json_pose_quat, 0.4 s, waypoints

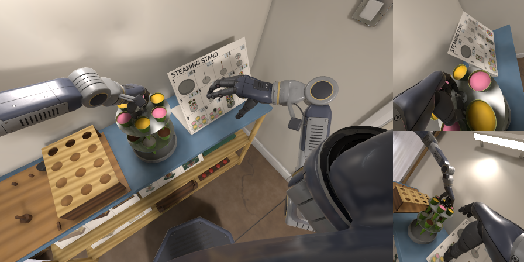R 410 -231 313, 35 45 -82, 50 65 57, 96, tips 15 -12 123, 21 106 124, 4 106 125, -13 107 122, -28 104 102. L 545 15 235, 0 0 -100, -79 62 0, 12, tips 18 -28 106, 18 -65 108, 7 -45 63, -10 -42 56, -22 -42 51. Base. Camera 99 -25 734, 51 -19 -84, -34 -94 0
{"right": {"position": [0.410, -0.231, 0.313], "rotation": [0.097, 0.308, 0.903, 0.284], "gripper": 0.096, "thumb": [0.015, -0.012, 0.123], "index": [0.021, 0.106, 0.124], "middle": [0.004, 0.106, 0.125], "ring": [-0.013, 0.107, 0.122], "little": [-0.028, 0.104, 0.102]}, "left": {"position": [0.545, 0.015, 0.235], "rotation": [0.000, -0.438, 0.899, 0.000], "gripper": 0.012, "thumb": [0.018, -0.028, 0.106], "index": [0.018, -0.065, 0.108], "middle": [0.007, -0.045, 0.063], "ring": [-0.010, -0.042, 0.056], "little": [-0.022, -0.042, 0.051]}, "base": [0.000, 0.000, 0.000]}

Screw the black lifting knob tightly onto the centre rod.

{"left": {"position": [0.545, 0.015, 0.287], "rotation": [0.001, -0.438, 0.899, -0.001], "gripper": 0.018, "thumb": [0.017, -0.024, 0.106], "index": [0.017, -0.070, 0.108], "middle": [0.007, -0.043, 0.071], "ring": [-0.010, -0.041, 0.060], "little": [-0.021, -0.039, 0.056]}}
